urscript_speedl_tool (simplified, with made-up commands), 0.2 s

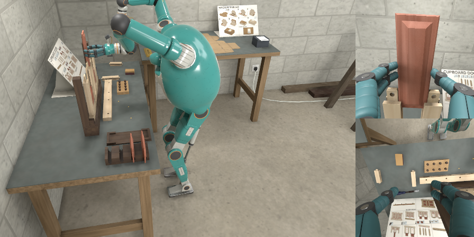R -373 624 1865, -11 99 -1, 16 0 -99, 67, tips 0 -43 145, 12 42 146, -12 42 147. L -490 562 1459, -98 -1 -21, -21 0 98, 64, tips 0 40 145, 12 -41 146, -12 -40 146. Base. Camera 1703, 1 57 82, 100 -1 0

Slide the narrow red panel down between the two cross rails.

right: speedl(in_tool([-0.063, 0.066, -0.032, -0.19, 0.02, 0.47]), a=5)
right: rq_move(164)
right: set_thumb([0.000, 0.051, 0.000])
right: set_index([0.000, -0.051, 0.000])
right: set_middle([0.000, -0.051, 0.000])
left: speedl(in_tool([-0.064, 0.001, -0.003, 0.00, 0.00, 0.00]), a=5)
left: rq_move(157)
left: set_thumb([0.000, 0.000, 0.000])
left: set_index([0.000, 0.000, 0.000])
left: set_middle([0.000, 0.000, 0.000])
set_base([0.000, 0.000, 0.00])
